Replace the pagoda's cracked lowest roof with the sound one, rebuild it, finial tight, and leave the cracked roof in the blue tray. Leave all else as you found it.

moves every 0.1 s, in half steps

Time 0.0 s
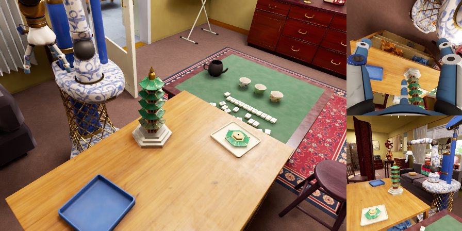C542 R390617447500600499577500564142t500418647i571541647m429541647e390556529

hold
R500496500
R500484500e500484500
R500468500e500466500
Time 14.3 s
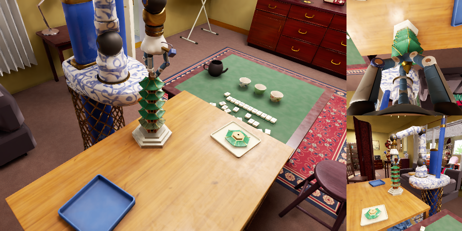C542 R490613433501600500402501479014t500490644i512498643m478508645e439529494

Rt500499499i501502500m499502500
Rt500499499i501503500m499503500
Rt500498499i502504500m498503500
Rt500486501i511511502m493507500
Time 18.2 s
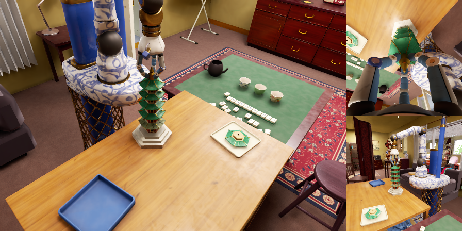C542 R488613433501600500420501560020t500483646i516509646m484510646e439529495

R500498500498494499500t500509496i489494495m512493494
R500498500498488499500i489494494
R500498500500482500500i489493494
R500498500500476500500
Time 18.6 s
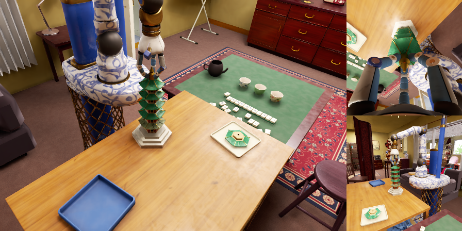C542 R488613433501600499416501554020t500483646i515509646m483509646e438529495

R500498500499468502500
R500498500499458502500
R502498501500446500500
R501498503500432500500i492489495m515497494
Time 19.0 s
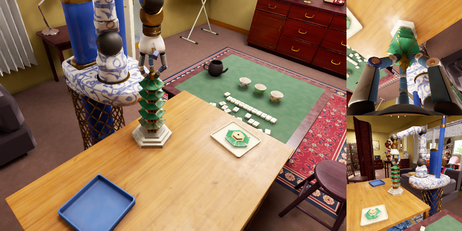C542 R488613433500600499404501527020t500483646i514511646m482506646e438529495

R499498502500414500500
R500498500500400500500t500509496i493486494m515501494
R500498500500394500500i494484494m515503495
R500500500500394500500i494483494m515505495
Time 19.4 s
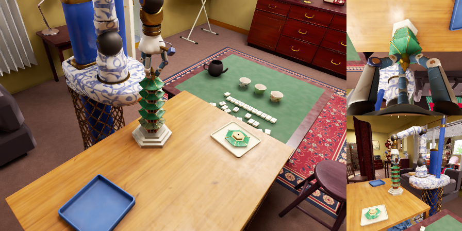C542 R488613434501600499408500461020t500483646i514513646m483503646e438529495

R500500500500418500500m516506495
R500500500500446500500
R499500497500460500500
R499500497500464500500i487489492
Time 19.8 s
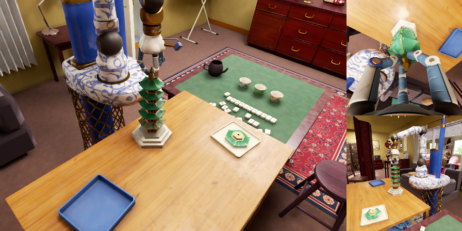C542 R489613434501600499435500424018t500486645i518504646m483504646e438529495

R497500495499464502500t500506497i486494493
R497500495499464502500t500504498i485498494
R497500495500464500500m516505494
R497500495500464500500i485499493
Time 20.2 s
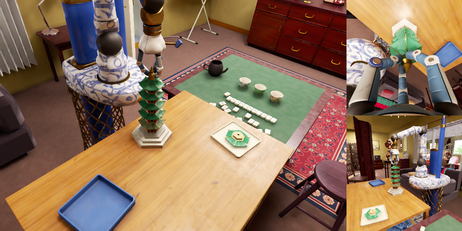C542 R488613434501600499456500410016t500487645i518502646m483504645e438529495

R497500495500464500500i486499494
R497500495500464500500t500503499
R497500495500464500500
R497500495500458500500t500502499
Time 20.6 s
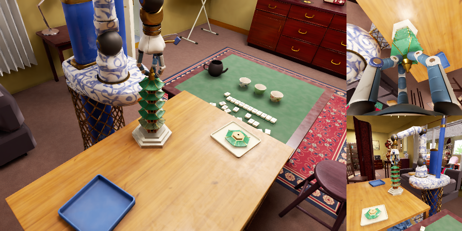C542 R488613434501600499481499402016t500488644i517506646m483502645e438529495

R497500495500434500500
R497500497499410502500
R499500497499396502500t500503498i487495494m511502496
R501500496500390500500t500503499i486495495m511502497
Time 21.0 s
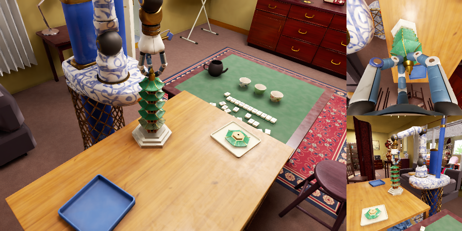C542 R487613434501600499538499408011t500490643i515505645m486500643e437529495

R502498494500392500500t500503499i489497495
R502498494500412500500i489498496
R504500495500452500500t500502500i490498496m509505499
Rt500503499m508506499
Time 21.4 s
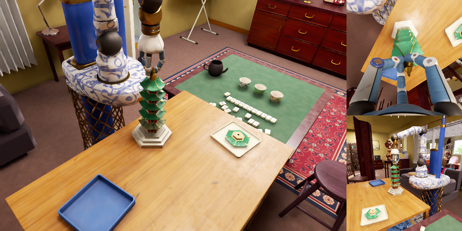C542 R487613434501600500583499445005t500492643i510502643m489496641e437529495

Rm508506499
R501500498500500500500t500500501i496502500m504508502
Rt500497502i499503501m501510503
Rm500510503
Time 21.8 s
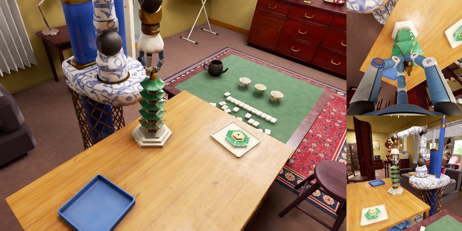C542 R487613435501600500584499446005t500491644i511502644m489496642e437529495

R504502495t500499501i498502500m501510502
hold
hold
Ri496502499m501509502
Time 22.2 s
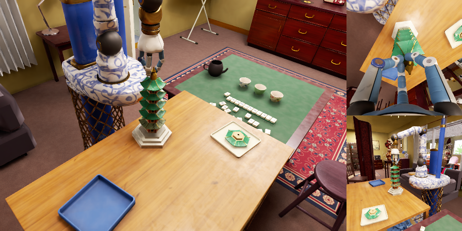C542 R487613435501600500584499446007t500490645i513502645m489498643e437529495

Rt500502499i492500497m505506500
Rt500506497i488498495m510503498
Ri489498495m509504498
Rt500499501i496503500m502508502
Ri496503500
hold
hold
Rt500501500
Rm503507501
Ri495502499
hold
hold
hold
hold
hold
hold
hold
hold
hold
hold
hold
hold
Rm504507501
hold
Rt500501499
Ri494502499
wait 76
R501500498500500500500
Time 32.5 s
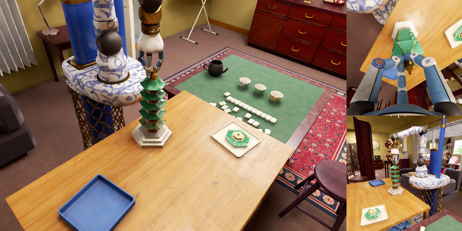C542 R487613435501600500584499446006t500491645i512502646m489498644e437529495

hold
hold
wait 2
Rt500499500i497502499m500504501
Rt500492501i503506500m494507502
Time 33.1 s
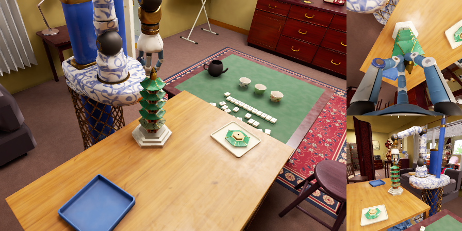C542 R487612435500600500584500446007t500490645i512502646m488497644e437529496

Rt500484501i510510500m487511502
Rt500483501i512511501m486513503
Ri511511501m488513502
Ri506506500m496512501
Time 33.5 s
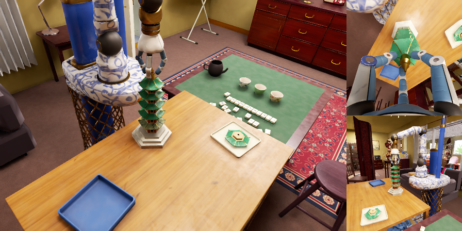C542 R487613434500600500584500446039t500473647i524513647m474510647e437529495

Ri502502500m500506500
R500500500m502502500
Ri499500500
hold
R501500498
R504502495
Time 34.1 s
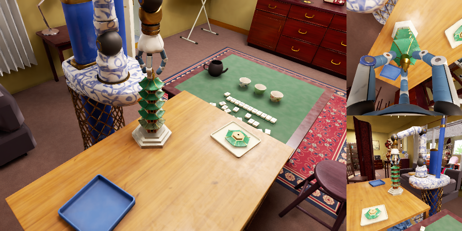C542 R487613434501600500584499446041t500472647i525514647m475514647e437529495

R504502493
R504500493500502500500
R502500494
R501500496
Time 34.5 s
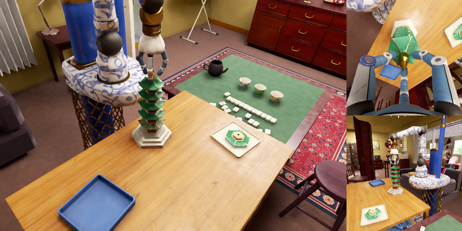C542 R488613433501600500584499445041t500472647i524514647m475514647e438529494

R501500496
hold
hold
hold
R501500504t500502499i498498499m503499499
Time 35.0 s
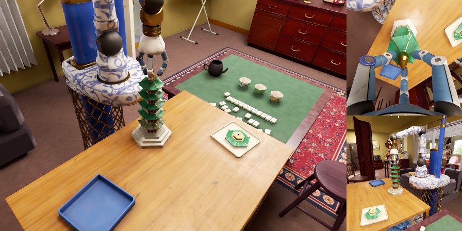C542 R488613433501600500584499445041t500472647i524514647m475514647e438529494

R502502507t500507498i491495497m509495497
Rt500504500i496498500m504498500
Rt500503501i498499501m503498501
Rt500502501i499499501m501499501
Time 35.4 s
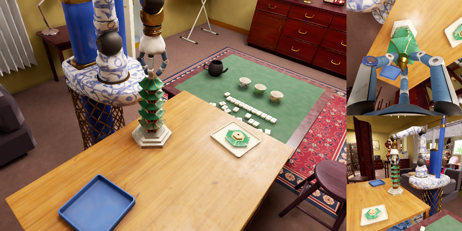C542 R489613433501600500584499445030t500477646i520512646m480511646e438529494

Rt500504501i497498501m503498501
Rt500505500i496498500m504498500
Rt500499500i496498500m504498500
Ri496497500m505497500
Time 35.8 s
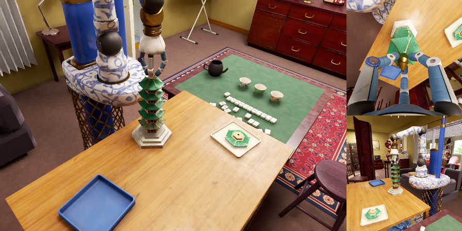C542 R488613433501600500584499445024t500479647i517510647m483510647e438529494

Rt500499499i496497500m500500499
Ri496497500m500500499
Ri499500500m503499499
Rt500508497i491495495m512493495
Rt500513495i485491491m518490491
Rt500514494i483490489m519489489
hold
Ri484491490
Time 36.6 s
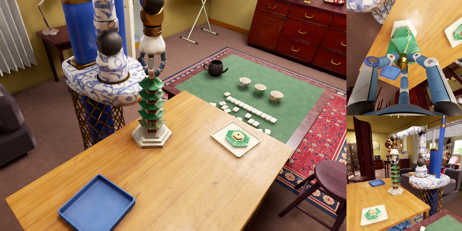C542 R489613433501600500584499445019t500479646i513507646m485509646e438529494

hold
hold
R499500502500492500500
R499500502500486500500
R499502502500484500500
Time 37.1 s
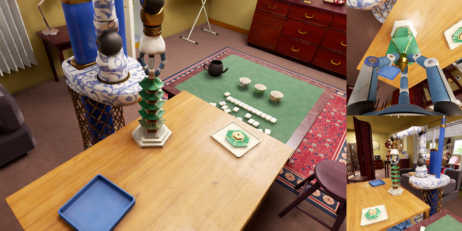C542 R489613433501600500586499449019t500479646i512508646m485509646e438529494

R499504502500482500500t500514494i483489489m521488488
R499504502500482500500t500515493i482488488m522488486
R499504502500482500500t500517492i481486486m525487484
R499504502500484500500i480485486m527488484
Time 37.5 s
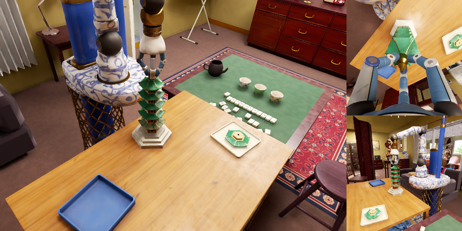C542 R489614434501600499592499461019t500480646i510509645m484507646e438529494

R499504502500482500500i481485486
R498504499500482500500t500517492i482485487
R498504499500482500500
R498504499502482501500i484483487m529491483
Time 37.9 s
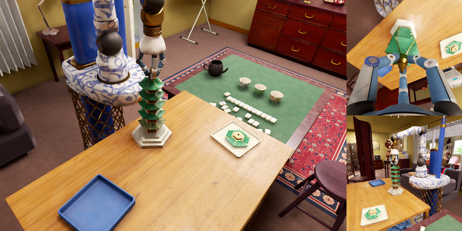C542 R489614434501600499596499473019t500480646i509510645m483506647e438529494

R498506499502484501500
R498506499500488500500
R498504499i486482488m529491483
hold
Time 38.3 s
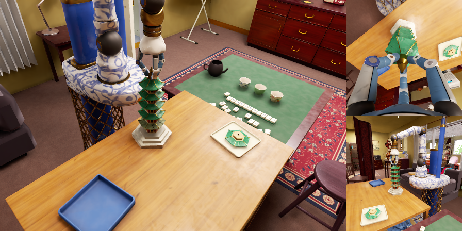C542 R489614434500600499598499479018t500480645i509510645m483507647e438529494

Ri487480488m530492483
hold
R498504499500492500500
R498504499500486500500i488479488m530492482
R498504499500482500500
R498506499500480500500
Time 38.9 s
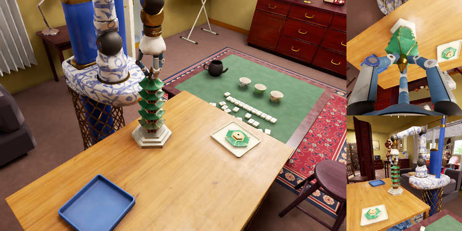C542 R489614434500600499599499485018t500480646i509510645m483507647e438529494

R498506499500480500500t499517492i489478488m531493482
R498504499500482500500
R498504499500482500500
R497506501500480500500
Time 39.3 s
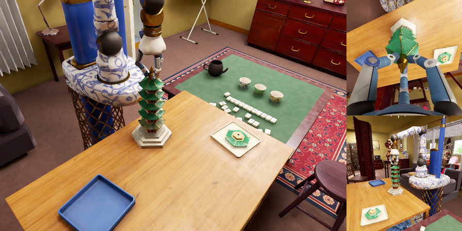C542 R489614434501600499600499497018t500480646i510509645m485508646e438529494

R497506501500480500500
R497504501500482500500
Rt499518491m525488483
R499504504t499518491m522487484
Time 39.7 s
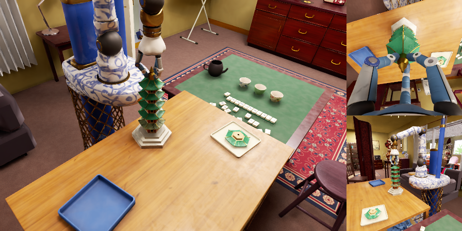C542 R489614434501600499600499508018t500480646i514506645m491512645e438529494

R499504504502498501500t499518491i483483488m521486485
Rt499518491i482484487m520485485
hold
Rt499517492i483487489m517485487
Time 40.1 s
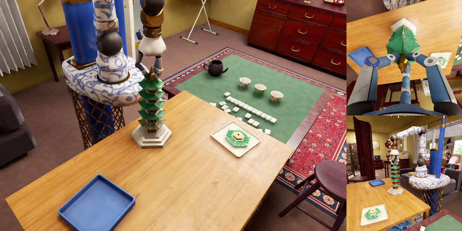C542 R489614434501600500600499509017t500480646i514504645m491512645e438529494

R497502503500492500500t500514494i486489492m514486490
R497502503500482500500t500513494i488490493m512487491
R497502503500472500500t500512495i489491494m511487492
R497502503500460500500t500511495i491491495m511488492
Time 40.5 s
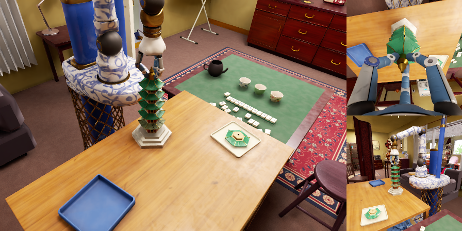C542 R489614434501600500598499520018t500479646i513505645m489511645e438529494

R497502501500446500500i492492495m511488492
R497500501500432500500i492492496m511489493
R496500501500422500500t500511495m510489493
R496500501498414499500i493493496
